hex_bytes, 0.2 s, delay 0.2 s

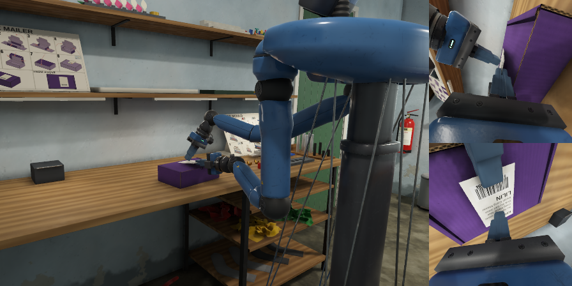R -121 325 1418, -50 87 -7, -62 -41 -67, 0. L -63 333 1358, -73 12 68, 9 99 -8, 0. Base. Camera 424, 0 17 98, 100 -2 0

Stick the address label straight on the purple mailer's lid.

8057FE809800800800FFF800800800800800800D63800800800
